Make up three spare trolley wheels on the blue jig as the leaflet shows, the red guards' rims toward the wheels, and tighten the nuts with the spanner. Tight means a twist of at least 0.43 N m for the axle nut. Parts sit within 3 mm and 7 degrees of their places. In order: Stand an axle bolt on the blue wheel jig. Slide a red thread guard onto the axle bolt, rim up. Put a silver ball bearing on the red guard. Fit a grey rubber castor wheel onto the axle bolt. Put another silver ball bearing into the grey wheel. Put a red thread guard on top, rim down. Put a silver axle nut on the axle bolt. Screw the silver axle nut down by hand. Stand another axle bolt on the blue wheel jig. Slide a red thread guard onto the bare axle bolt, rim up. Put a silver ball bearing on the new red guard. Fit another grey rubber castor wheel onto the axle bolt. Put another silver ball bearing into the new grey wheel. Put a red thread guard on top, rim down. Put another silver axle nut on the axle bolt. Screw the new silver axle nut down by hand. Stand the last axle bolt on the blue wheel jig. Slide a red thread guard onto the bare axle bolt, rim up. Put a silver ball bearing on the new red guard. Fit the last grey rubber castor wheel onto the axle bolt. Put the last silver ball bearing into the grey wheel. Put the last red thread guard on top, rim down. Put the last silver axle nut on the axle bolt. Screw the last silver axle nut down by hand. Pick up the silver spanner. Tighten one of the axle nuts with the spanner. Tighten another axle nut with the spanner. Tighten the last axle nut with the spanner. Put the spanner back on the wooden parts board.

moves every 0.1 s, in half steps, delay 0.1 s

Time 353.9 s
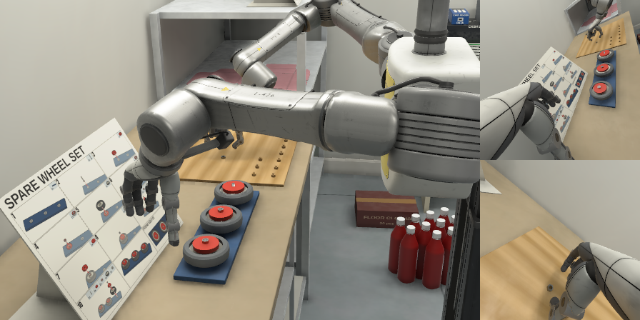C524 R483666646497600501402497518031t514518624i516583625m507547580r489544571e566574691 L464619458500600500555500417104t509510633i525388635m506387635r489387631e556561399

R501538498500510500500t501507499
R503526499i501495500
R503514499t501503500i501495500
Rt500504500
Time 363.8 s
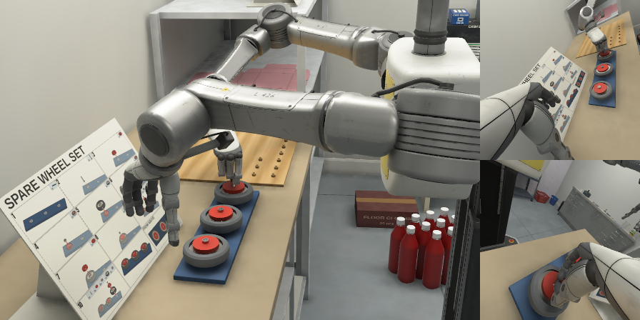C524 R491660575500600502505502400000t518539622i520561624m507548568r489547561e529576667 L465619458500600500555500417104t509510633i525388635m506387635r489387631e556561399

hold
R501500503497506501500
hold
hold
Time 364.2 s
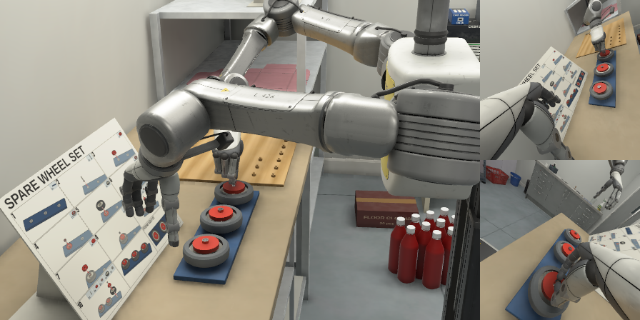C524 R491660575500600500483500401000t518539622i520561624m507548568r489547561e531573668 L464620457500600500555500417104t509510633i525388635m506387635r489387631e556561399

hold
Rt500507498i500494498
R502500501502498501500t500502499i500498499
R502500501502496501500t500499500i500501500
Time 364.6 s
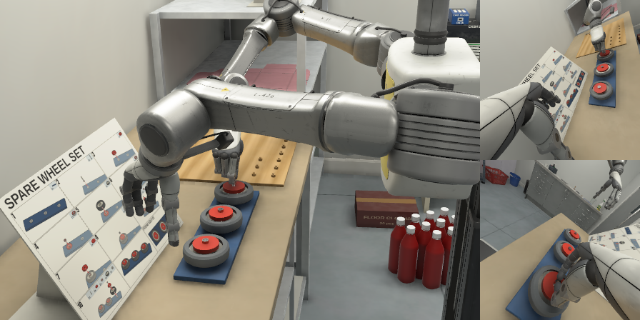C524 R491660575500600500483500401000t518539623i519561624m507548568r489547561e531573668 L464619457500600500555500417104t509510633i525388635m506387635r489387631e556561399

R502500501500486500500
R502500501500450500500t500499500i500501500
R502500501500412500500t500498500i500502500
R502500501500390500500t499497500i500503500
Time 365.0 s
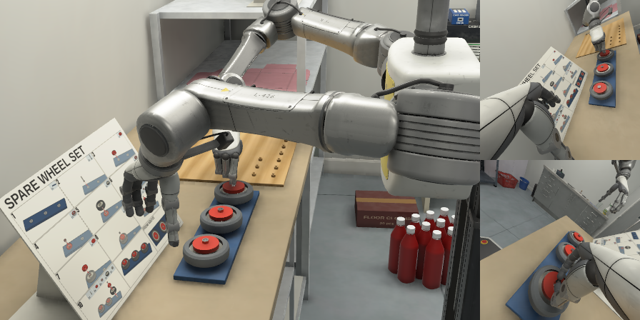C524 R491660575500600501507501400001t518538622i520562624m507548568r489547561e528581666 L465619457500600500555500417104t509510633i525388635m506387635r489387631e556561399

R501500498500384500500t500498500i500503500
R501498498500384500500
R503498499501384498500m500500501r500500501
R503498499503384499500i499500500m500499506r500498505
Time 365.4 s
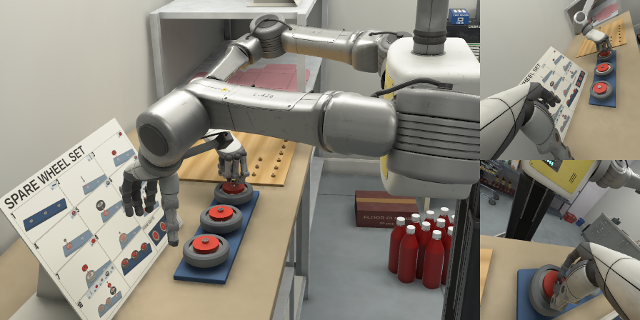C524 R491660575499600499577500436005t517535622i520566624m507548568r489547561e516587652 L464620457500600500555500417104t509510633i525388635m506387635r489387631e556561399

R503498499503384499500i499500500r501497507e449486396
R503496499504384500500m499500507r501498507
R503498499503384502500m499500506r500499505
R503498499503384502500m500500505r500500503
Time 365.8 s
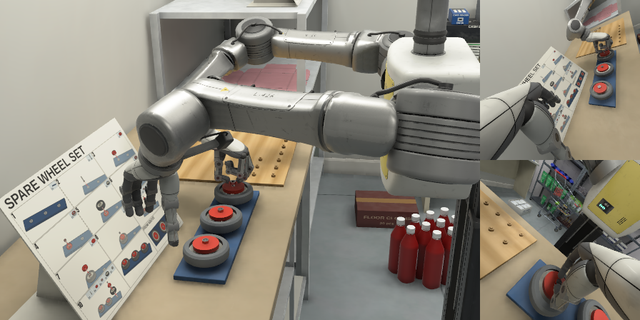C524 R491660575500600499599500512005t517535622i519566624m507547576r490544568e508584634 L464620457500600500555500417104t509510633i525388635m506387635r489387631e556561399

R503498502503384502500r500500502
R503496502503384502500e489442430
R503496502503384502500m500500501e496432439
R502496501503384502500
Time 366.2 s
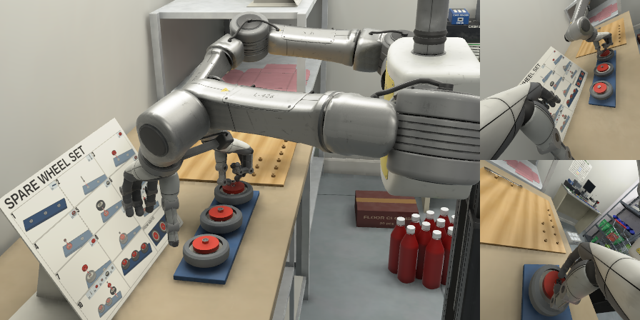C524 R492660575500600499559501581005t517535622i519566624m507547579r489544571e506574622 L464620458500600500555500417104t509510633i525388635m506387635r489387631e556561399

R502498501502384501500
R502498504502384501500e511450490
R502496504502384501500
R503496502502384501500
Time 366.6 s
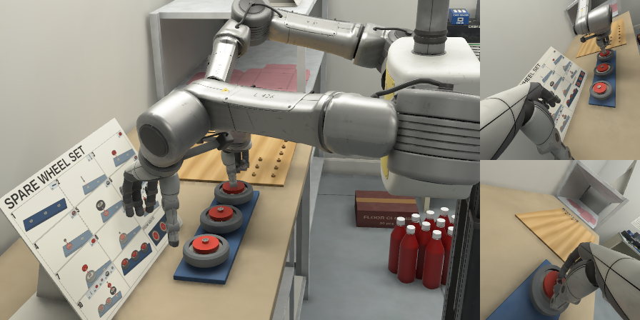C524 R492660575500600500482500598005t517535622i519566624m507547580r489544571e508564620 L464620458500600500555500417104t509510633i525388635m506387635r489387631e556561399

R502496501502384501500e519470542
R502498501499386502500
R502498501499386502500
R503496502499386502500
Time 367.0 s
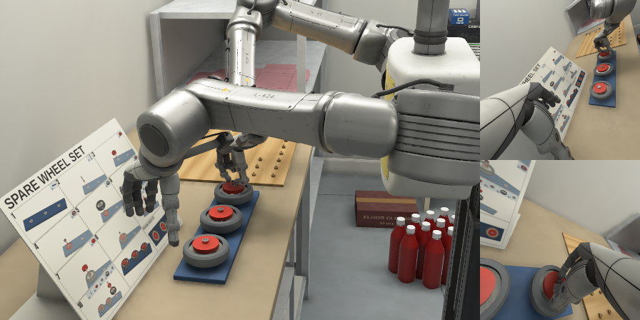C524 R491660575500600500416500554005t517535622i519566624m507547580r489544571e513557631 L464620457500600501555500417104t509510633i525388635m506387635r489387631e556561399

R503496502500384500500e549470589
R503498502498384499500
R502496504497392501500e552464565
R502496504497430501500
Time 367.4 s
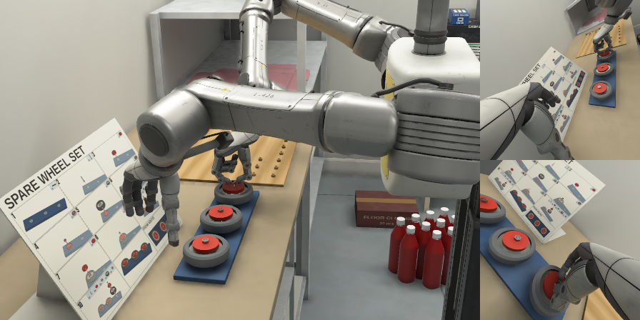C524 R492660575500600502403501476005t517535622i519566624m507547580r489544571e523551647 L464619458500600500555500417104t509510633i525388635m506387635r489387631e556561399

R501496503497472501500
hold
hold
R503498502
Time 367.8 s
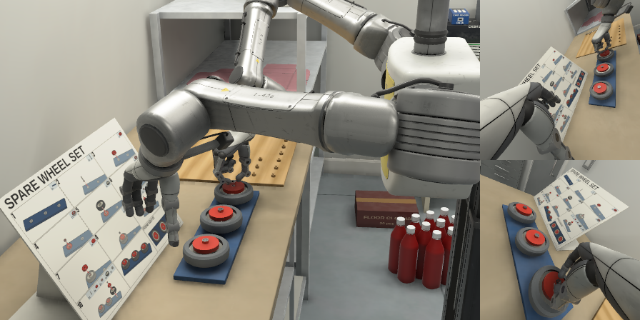C524 R491660575499600501410500455005t517535622i519566624m507547580r489544571e525549648 L464620457500600500555500417104t509510633i525388635m506387635r489387631e556561399

hold
hold
R505500503
hold
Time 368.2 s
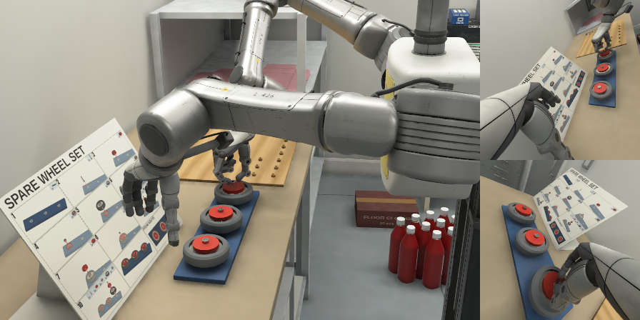C524 R492660575500600500410500456005t517535622i519566624m507547580r489544571e525549648 L464620457500600500555500417104t509510633i525388635m506387635r489387631e556561399

hold
R502498501
hold
Rt501504500i500496500
R502498501498502499500t501505500i500495500
Rt501505500i501495500
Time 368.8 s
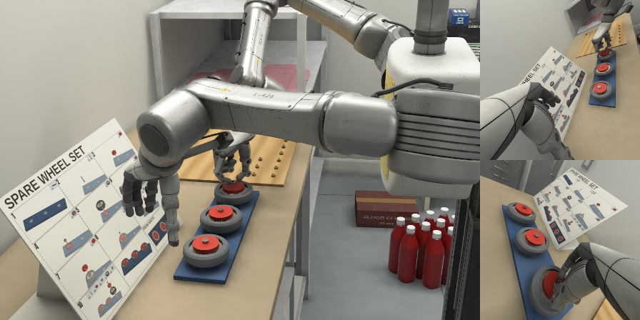C524 R492660575500600500410500456002t517537623i519564624m507547580r489544571e525549649 L464620457500600500555500417104t509510633i525388635m506387635r489387631e556561399

R502498501500504500500t501505500i501494500
R502500501500528500500t500503499i500497498
R503500499500570500500t501505497i501495496m500500498r500500498
R504502500500602500500m500500496r500500497e450538441
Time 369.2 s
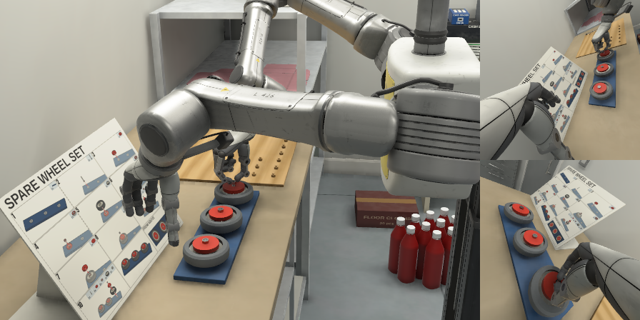C524 R492660575500600500405500469000t518539623i519562624m507547580r489544571e522552647 L465619458500600500555500417104t509510633i525388635m506387635r489387631e556561399

R503500499502614501500t501506498r500500497
R503500499502616501500t501507498i501494498m500500497r500500497
R503500499502618501500i501493497m500500497r500500497e454538415
R504500500502616501500t501508497i501492497m500500497r500500497
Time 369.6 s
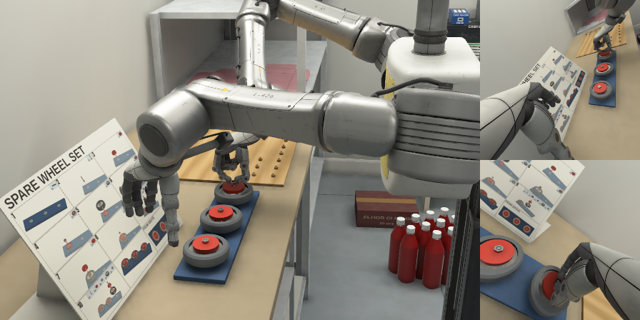C524 R492660575500600499411501546000t518540623i519562624m507547575r489544567e512559632 L464620457500600500555500417104t509510633i525388635m506387635r489387631e556561399

R503500499503616499500t501508497m500500497r500501497
R503500499501616498500t501508497m500500497r500501497
R502502501501616498500
R502502501501616498500t501508497i501492496m500500497r500501498e485540474
